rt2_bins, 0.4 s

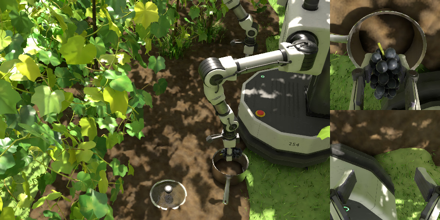R 268 -252 262, 0 1 -100, -4 -100 -1, 96. L 299 359 148, -8 -1 -100, 26 -97 -1, 40. Camera 326 1671 1603, 16 -72 -67, -98 -22 0

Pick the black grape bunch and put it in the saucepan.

0 128 128 128 128 128 128 0 126 124 95 127 129 128 159
